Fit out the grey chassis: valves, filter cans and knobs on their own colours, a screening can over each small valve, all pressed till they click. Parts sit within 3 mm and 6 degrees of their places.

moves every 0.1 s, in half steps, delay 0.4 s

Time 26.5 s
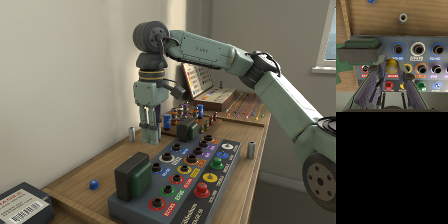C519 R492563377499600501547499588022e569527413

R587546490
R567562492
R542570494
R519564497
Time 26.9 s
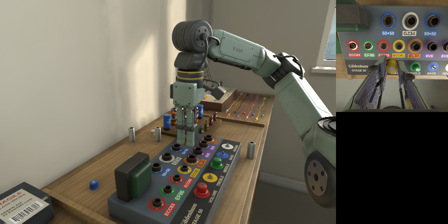C519 R515564375499600501547499588022e588528416

R505546498e511518505
R500530500
R500514500
hold
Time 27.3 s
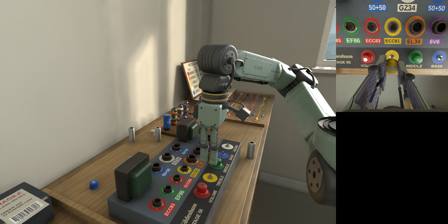C519 R527577373500600501547499588022e602537418

hold
hold
R502504501
R502510501
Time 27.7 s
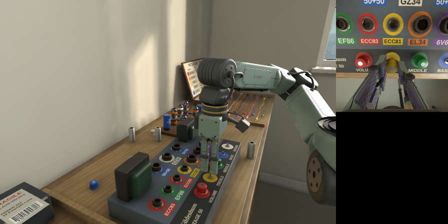C519 R528583373500600500547500588022e603540419

R503514499
R501518498
R500518500
R500520500
R500524500
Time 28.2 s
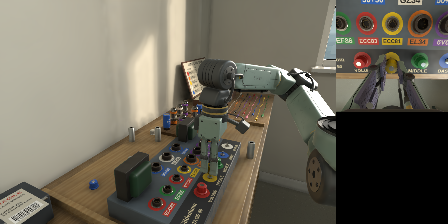C519 R528585373500600500547500588022e604541419

R500518500
R502516501
hold
hold
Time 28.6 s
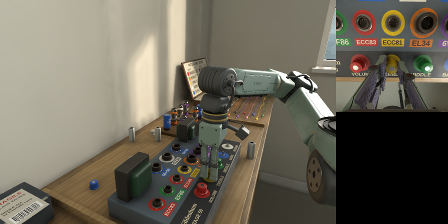C519 R528588373500600500547500588022e604543420

R502508501
R502500501
hold
R502498501500500500513
hold
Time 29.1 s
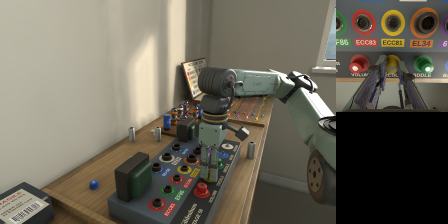C519 R528589373500600500547500588022e604543420

hold
hold
hold
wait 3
R498498499
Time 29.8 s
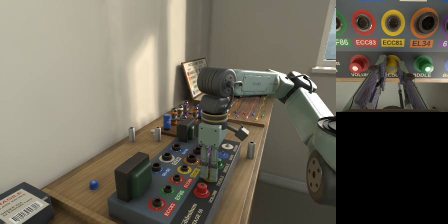C519 R528589373500600500547499588022e603543420

R498484499
R498468499
R487444501e486468492
R468428503500500500506e469456491
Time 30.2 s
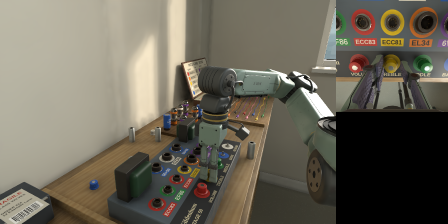C519 R528588373500600500547500588035e604543420

R443430506e445454491
R420442509e425456491
R404460510e414466491
R397476512e409474489
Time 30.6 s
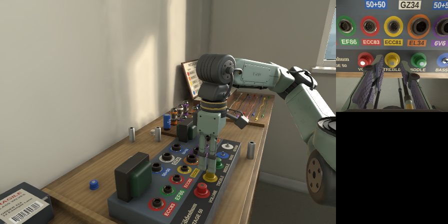C519 R526579373500600501547500588035e602539419

R395490511e412484488
R392496512e409488484
R392500512
R390500511
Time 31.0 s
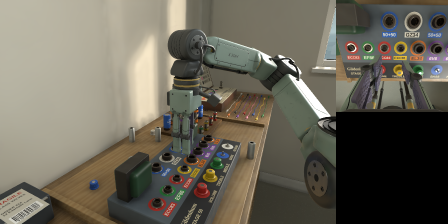C519 R508567375501600500547500588041e587530417

R390502511
R390506511
R394512513
R394522513
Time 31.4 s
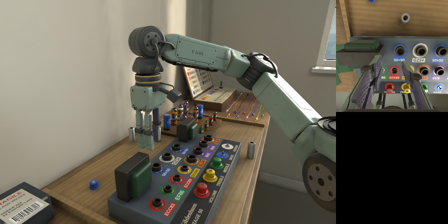C519 R484566378501600500547500588041e567527413

R399538511
R413556510
R433576508
R456590505
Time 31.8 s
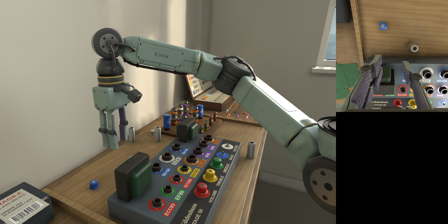C519 R461567380501600500547500588041e546529407

R479586504
R495572502
R502552501
R500534500
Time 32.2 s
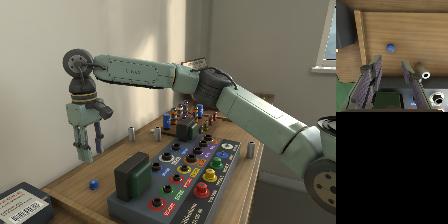C519 R444580382501600500547500588041e531536400

R500516500
hold
hold
hold
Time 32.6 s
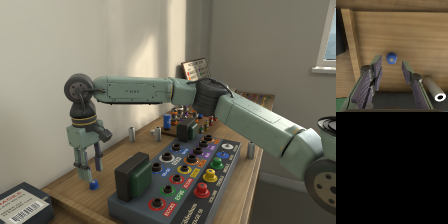C519 R442594382500600500547499588041e530544402

R499514502
R499528502
R500532500
R500530500
R500520500
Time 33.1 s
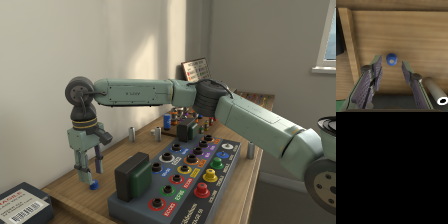C519 R442596382500600500547500588041e530545403

R500512500
hold
hold
R500500500500500500460
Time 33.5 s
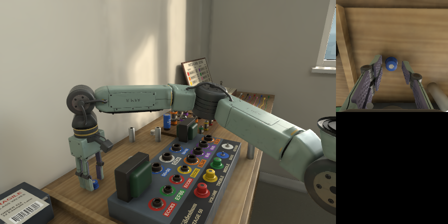C519 R442602382500600500547500588041e530548404

hold
hold
hold
hold
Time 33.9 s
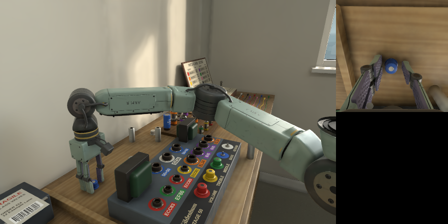C519 R442603382500600500547500588041e530548404

hold
hold
hold
R501496498
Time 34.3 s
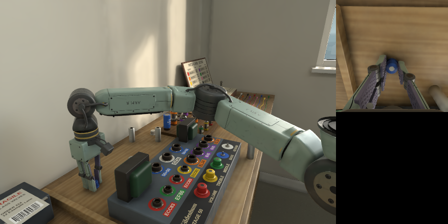C519 R442604382500600500547500588022e530548404

R503484499
R506466501
R522444505e520464504
R544428510
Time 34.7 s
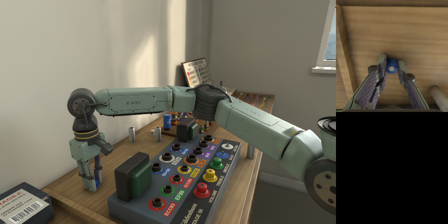C519 R442603382500600500547500588022e530548404

R570430515
R590444520
R600462522
R603472523
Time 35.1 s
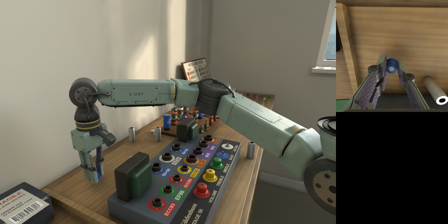C519 R446594383500600501547500588021e532544404

R606480522
R606484522
R606484522
R608484523
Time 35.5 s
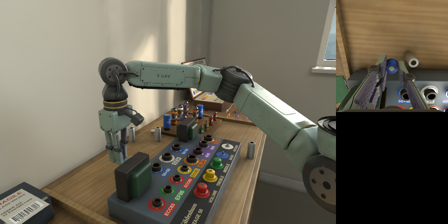C519 R466583387499600501547500588021e549536412

R608486523
R610486524
R610486524e609506495
R606488522e607510490
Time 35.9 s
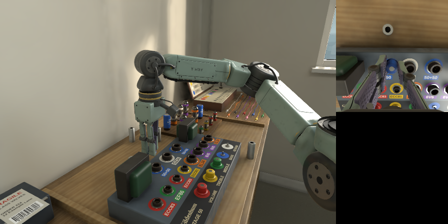C519 R489579392499600501547500588021e572535418

R608488523e607518485
R606492522e605518478
R603500523e611500461
R594510519e602502457
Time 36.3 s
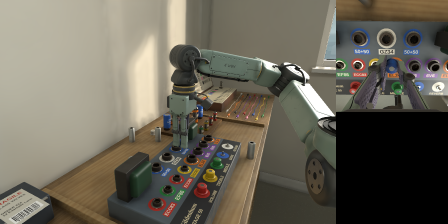C519 R513576397499600501547500588021e595536419

R568524514e569520471
R542534509
R517534505
R504526502
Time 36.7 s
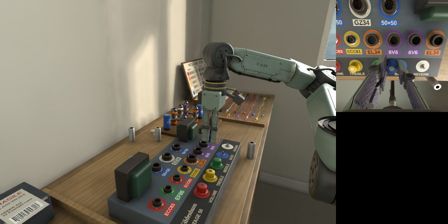C519 R536575402499600501547500588021e620538413

R500516500
hold
hold
hold
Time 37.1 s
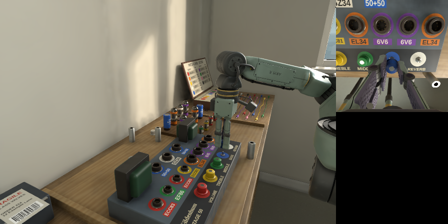C519 R543582403500600500547500588021e631543409

R503504499
R503510499
R503516499
R500518500
R500518500
